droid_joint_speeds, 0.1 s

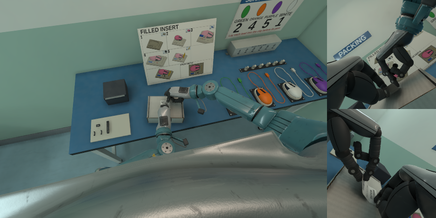R joints 22 34 -44 78 103 -33 -77, 450 -124 76, 20 37 -91, 43 80 42, 0, tips 21 44 80, 17 48 125, 6 44 74. L joints 15 -2 -76 70 -76 -62 109, 397 -94 91, 68 -17 -71, -72 3 -69, 0, tips 15 -43 124, 17 -54 125, 7 -45 62. Torso joints 449. Base. Head -13 62. Camera 92 -14 686, 46 -10 -88, -22 -97 0

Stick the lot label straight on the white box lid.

[0.00, -0.02, 0.01, -0.04, 0.02, -0.01, -0.03, 1.00, 0.000, 0.000, 0.000, 0.000, 0.000, 0.000, 0.000, 0.000, 0.000, -0.01, -0.01, 0.26, 0.30, 0.65, 0.17, -0.72, 1.00, 0.000, 0.026, 0.005, -0.001, -0.026, 0.006, 0.000, 0.000, 0.000, 0.000, 0.000, 0.000, 0.00, 0.00, 0.00]
